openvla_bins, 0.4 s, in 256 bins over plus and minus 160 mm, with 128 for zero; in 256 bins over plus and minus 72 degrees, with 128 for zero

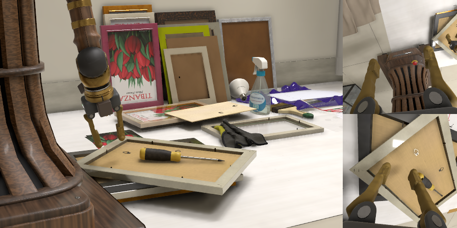R -155 58 1425, 13 85 51, 93 -29 24, 42. L -521 -248 1302, 1 97 24, 90 -11 43, 100. Camera 522, -1 -97 -24

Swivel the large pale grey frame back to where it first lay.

140 133 93 116 87 112 108 128 128 128 128 128 128 255
